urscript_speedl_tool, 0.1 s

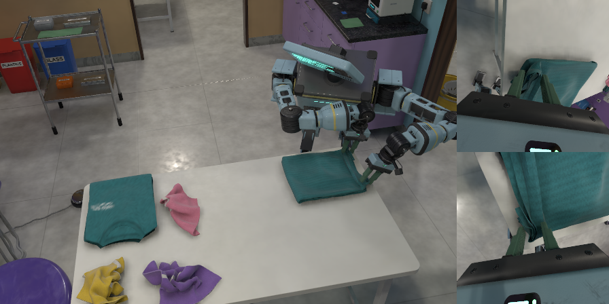R 480 1324 1522, -23 97 -4, -96 -24 -15, 33. L 518 1324 1327, -48 88 -8, -86 -48 -14, 33. Base. Camera 2172, -3 65 76, 100 5 0

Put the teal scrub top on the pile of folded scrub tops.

speedl(in_tool([-0.002, -0.001, 0.006, 0.00, 0.00, 0.00]), a=5) # right
rq_move(179) # right
speedl(in_tool([0.002, -0.053, -0.041, 0.21, 0.02, 0.01]), a=5) # left
rq_move(177) # left
set_base([0.000, 0.000, 0.00])
